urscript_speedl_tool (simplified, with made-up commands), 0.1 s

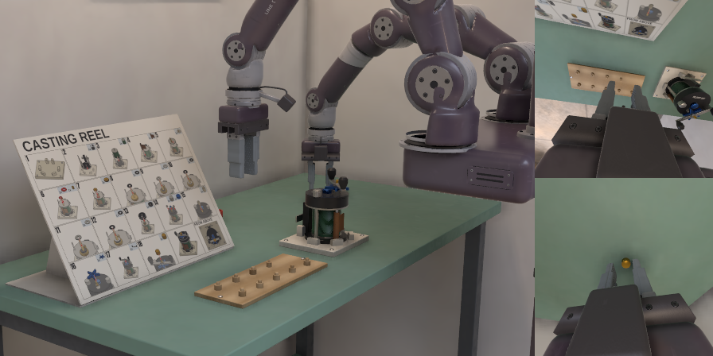R 138 460 2030, 0 100 -1, -100 1 8, 32. L -41 312 1524, 0 100 -1, 58 1 81, 32. Base. Camera 1348, 0 21 98, 100 -1 0

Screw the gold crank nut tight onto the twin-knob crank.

right: speedl(in_tool([-0.003, 0.005, 0.015, 0.01, 0.00, -0.35]), a=5)
right: rq_move(169)
left: speedl(in_tool([0.000, 0.000, 0.000, 0.00, 0.00, 0.00]), a=5)
left: rq_move(169)
set_base([0.000, 0.000, 0.00])
